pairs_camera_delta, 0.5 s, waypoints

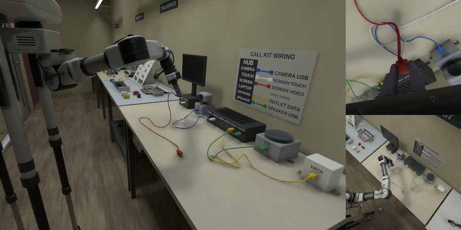R 34 -115 1068, 38 88 29, 9 -34 93, 20. Base. Camera 425, 2 -94 -34

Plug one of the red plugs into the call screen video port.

position x=-7 y=-32 z=+191 rotation rx=+0.9 ry=-21.4 rz=-7.8 grip=-20 | base forward=+0 left=+0 turn_left=+0.0
